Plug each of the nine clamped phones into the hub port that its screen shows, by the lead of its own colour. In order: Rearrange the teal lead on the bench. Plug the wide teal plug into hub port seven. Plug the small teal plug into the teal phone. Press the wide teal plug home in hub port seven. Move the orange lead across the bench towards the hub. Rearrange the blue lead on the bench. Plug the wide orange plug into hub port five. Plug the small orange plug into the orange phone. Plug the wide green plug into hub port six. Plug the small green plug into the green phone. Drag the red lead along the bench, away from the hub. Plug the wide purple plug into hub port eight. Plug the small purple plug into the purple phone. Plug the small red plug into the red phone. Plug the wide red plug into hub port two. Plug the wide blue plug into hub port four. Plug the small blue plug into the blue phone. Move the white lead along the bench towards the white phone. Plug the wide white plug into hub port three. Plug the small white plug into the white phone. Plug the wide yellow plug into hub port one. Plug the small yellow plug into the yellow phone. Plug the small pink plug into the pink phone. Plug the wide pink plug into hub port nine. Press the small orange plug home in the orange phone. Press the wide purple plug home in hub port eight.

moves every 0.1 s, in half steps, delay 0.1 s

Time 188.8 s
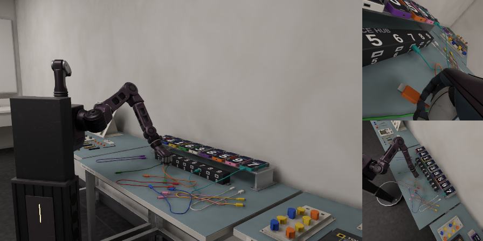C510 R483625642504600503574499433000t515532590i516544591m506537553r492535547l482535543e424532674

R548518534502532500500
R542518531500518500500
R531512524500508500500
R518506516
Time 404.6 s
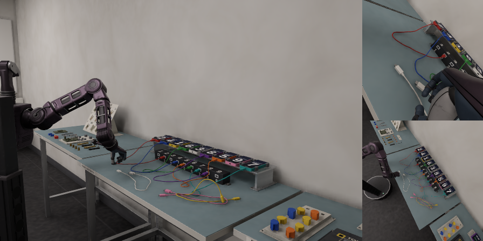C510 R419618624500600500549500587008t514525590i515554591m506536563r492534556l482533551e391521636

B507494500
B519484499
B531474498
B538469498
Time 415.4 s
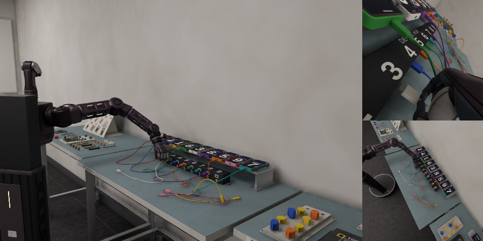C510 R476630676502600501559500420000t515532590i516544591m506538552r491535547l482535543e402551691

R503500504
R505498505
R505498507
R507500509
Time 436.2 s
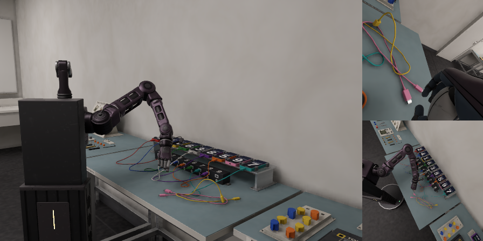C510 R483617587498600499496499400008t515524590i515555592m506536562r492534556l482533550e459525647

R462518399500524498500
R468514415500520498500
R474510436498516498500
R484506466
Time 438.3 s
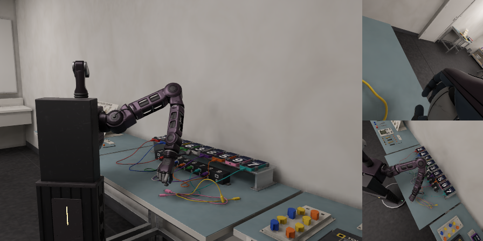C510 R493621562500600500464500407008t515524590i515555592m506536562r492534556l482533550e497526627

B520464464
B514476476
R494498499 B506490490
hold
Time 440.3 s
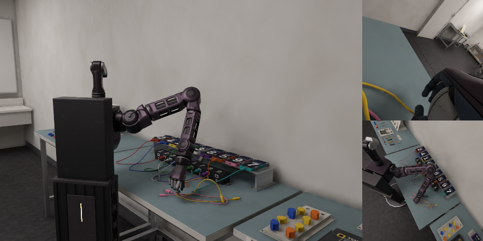C510 R501630559500600500467500406008t515524590i515555592m506536562r492534556l482533550e513532621

R501542504500480500500
R500534502
R500524502
R500512502
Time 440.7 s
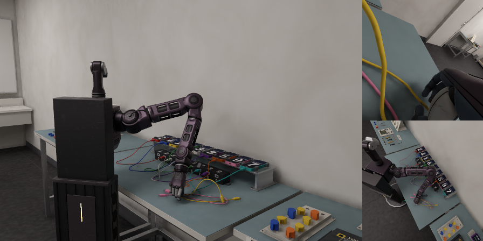C510 R502637560500600500475500403008t515524590i515555592m506536562r492534556l482533550e516539619

R498504502
hold
hold
Rt500504500i501495500
hold
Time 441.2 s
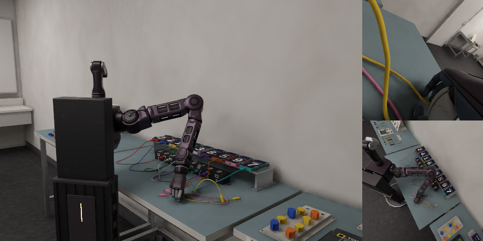C510 R502638560500600500475500403007t515525590i515554592m506536562r492534556l482533550e516539619

Ri500495500
Rt500502500i500495500
Ri500495500
Rt500502500i501495500
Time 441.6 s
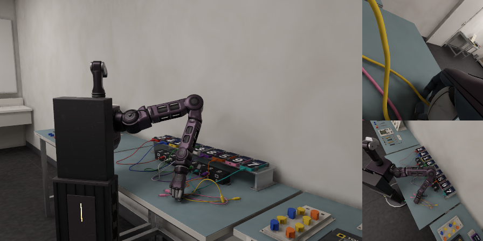C510 R502638560500600500475500403000t515529591i515547592m506536562r492534556l482533550e516539619

Rt500503500i501495500
Rt500504500
Rt500504500
Rt500504500
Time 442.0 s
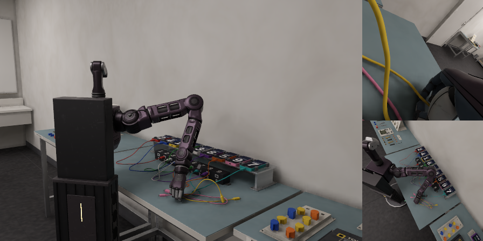C510 R502638560500600500475500403000t515532591i516543592m506536562r492534556l482533550e516539619

Rt500505499i500496498
Rt500505499
R498496500t500505499
R498480500
R500460502t501505499
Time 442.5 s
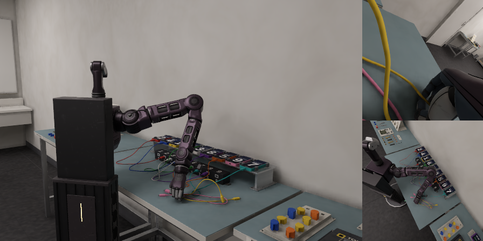C510 R502636560500600500475500403000t514535591i516542592m506536562r492534556l482533550e516538619

R501438504t501506499i501498499
R501424504500498500500t501502499
R505414507t502507495i502493495m500500499r500500499
R509418507t502513491i502487490m500500497r500500497l501500498
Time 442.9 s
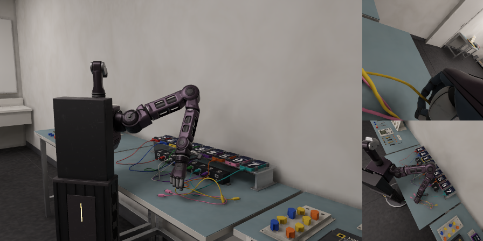C510 R503621561500600501476501403000t514535592i516543592m506536562r492534555l482533550e509524623

R505450507t503517488i503484487
R501482504i504485488m500500497
Rm500500497r500500498l500500498
Rr500500498
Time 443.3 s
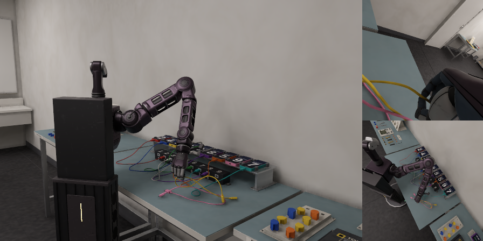C510 R504614561500600500476500403000t514536591i516543592m506536558r492534552l482533547e506518626

Rm500500497r500500498l500500498
Rr500500498l500500498
R496500500m500500497r500500498
Rr500500498l500501498
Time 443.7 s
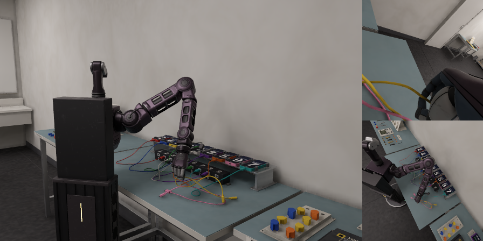C510 R503615561500600500476500403000t514536591i516543592m506536555r492534550l482533545e506519626

Rr500501498
Rm500501499
Rl500501499
Rm500501499r499501499
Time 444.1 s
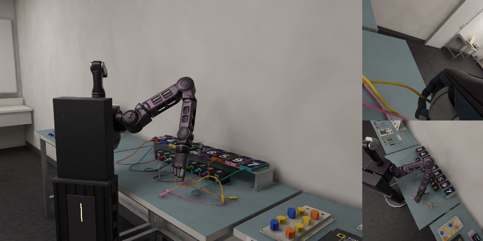C510 R503615561500600500476500403000t514536591i516543592m506537554r492535548l482535544e506519626

hold
hold
R500492502r500501499
R503464504
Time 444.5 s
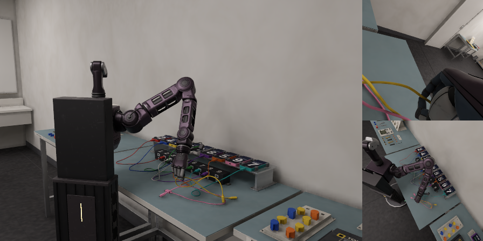C510 R504614561500600500476500403000t514536591i516543592m506538553r491536547l482535543e505518626

R509432509
R511422509
R509428509e459466535
R507438507e466476530
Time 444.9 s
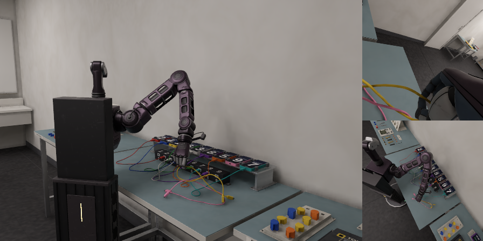C510 R506599563500600500476500403000t514536591i516543592m506538553r492536547l482535543e496509632

R507444507e467478524
R505450505e472480517
R503454504
R502458502
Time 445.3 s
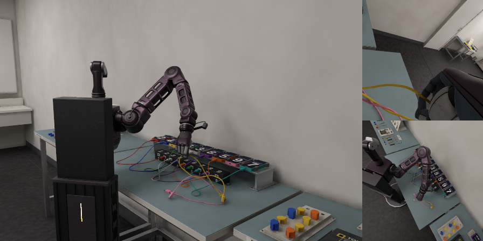C510 R507588564500600500476500403000t514536591i516543592m506538553r492536547l482535543e490504637

R502462502
R502464502
R500464504
R500464502
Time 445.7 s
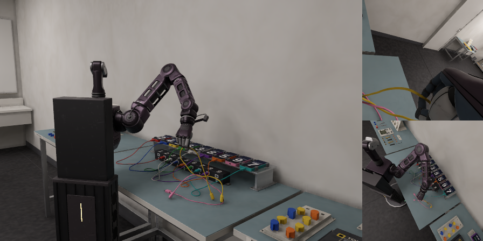C510 R508581564500600500476500403000t514536591i516543592m506538553r492536547l482535543e485502639

R500464502
R500464502
R500464502
R498464502
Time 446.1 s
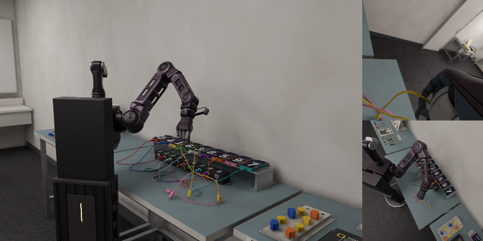C510 R508573565500600500476500403000t514536591i516543592m506538553r492536547l482535543e481499640

R498464502
R500464502
R500464502
R498464502
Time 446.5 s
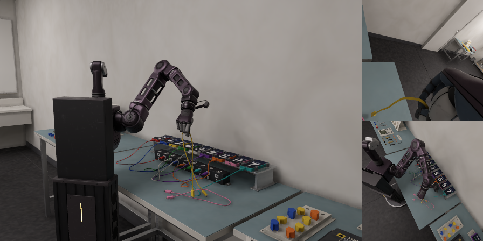C510 R509565565500600500476500403000t514536591i516543592m506538553r492536547l482535543e477498641

R498464500
R498464500
R498464502
R500462502
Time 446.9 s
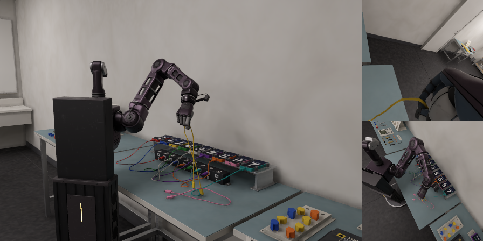C510 R509558565500600500476500403000t514536591i516543592m506538553r492536547l482535543e474496641

R500464502
R498464502
R498464502
R500464502
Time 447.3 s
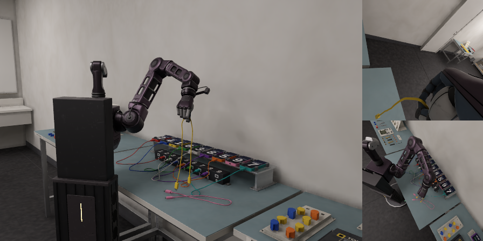C510 R509550565500600500476500403000t514536591i516543592m506538553r492536547l482535543e472494641

R500464502
R498464500
R498464500
R498468502
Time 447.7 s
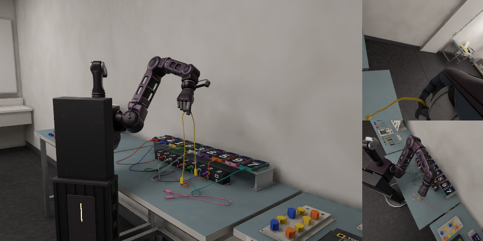C510 R509542565500600500476500403000t514536591i516543592m506538553r492536547l482535543e470493640

R498472502
R498482502
hold
hold
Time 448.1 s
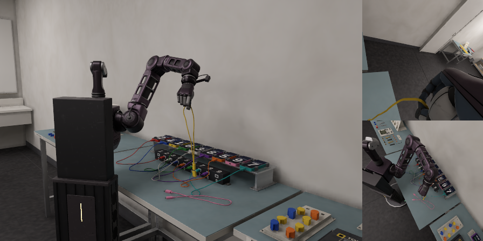C510 R509538565500600500476500403000t514536591i516543592m506538553r492536547l482535543e469493639

hold
hold
hold
hold
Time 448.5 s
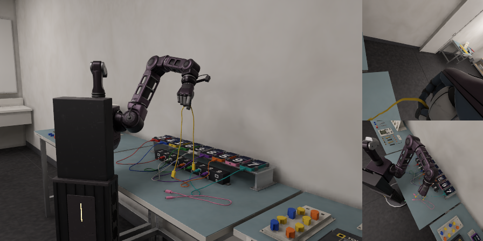C510 R509538565500600500476500403000t514536591i516543592m506538553r492536547l482535543e469493639

hold
hold
hold
hold
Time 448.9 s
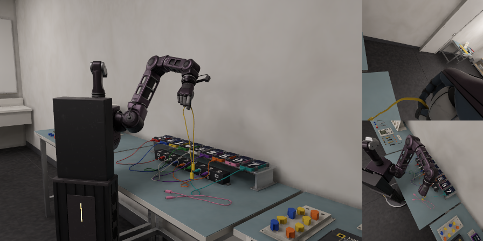C510 R509539565500600500476500403000t514536591i516543592m506538553r492536547l482535543e469493639

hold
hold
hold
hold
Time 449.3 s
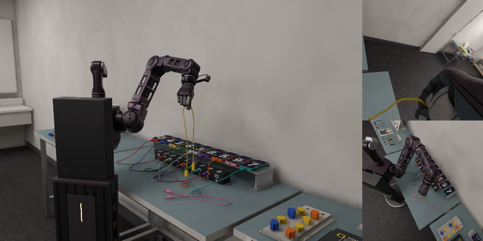C510 R509539565500600500476500403000t514536591i516543592m506538553r492536547l482535543e469493639

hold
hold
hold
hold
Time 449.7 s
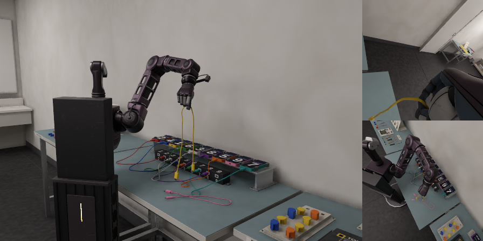C510 R509539565500600500476500403000t514536591i516543592m506538553r492536547l482535543e469493639

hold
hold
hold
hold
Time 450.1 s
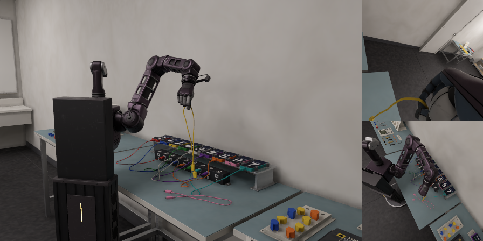C510 R509539565500600500476500403000t514536591i516543592m506538553r492536547l482535543e469493639

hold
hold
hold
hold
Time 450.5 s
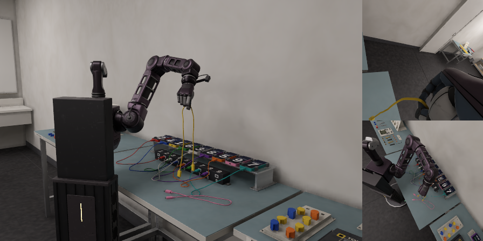C510 R509539565500600500476500403000t514536591i516543592m506538553r492536547l482535543e469493639

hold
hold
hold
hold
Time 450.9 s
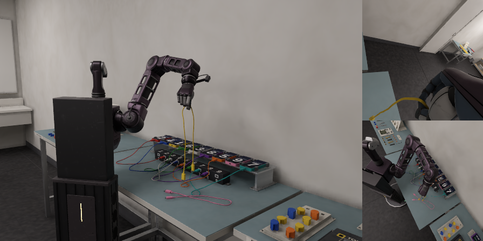C510 R509539565500600500476500403000t514536591i516543592m506538553r492536547l482535543e469493639

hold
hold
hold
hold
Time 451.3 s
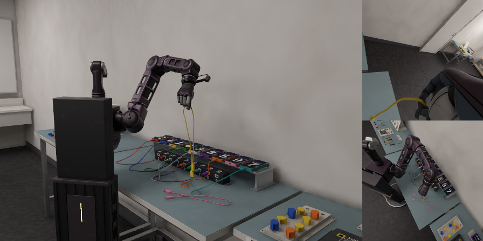C510 R509539565500600500476500403000t514536591i516543592m506538553r492536547l482535543e469493639

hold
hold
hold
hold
